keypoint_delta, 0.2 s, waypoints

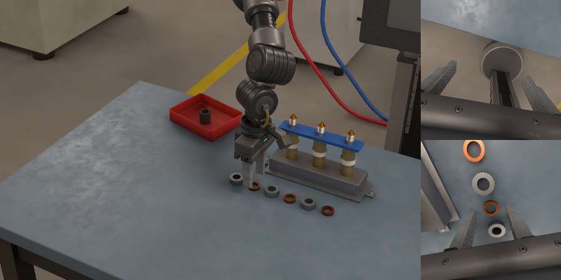R 92 966 1304, 0 100 0, -53 0 -85, 50. L 642 734 1357, 0 100 0, -89 0 46, 110. Base. Camera 1851, 0 55 83, 100 1 0

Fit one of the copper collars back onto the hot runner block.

R500503500 L500500500 B500500500
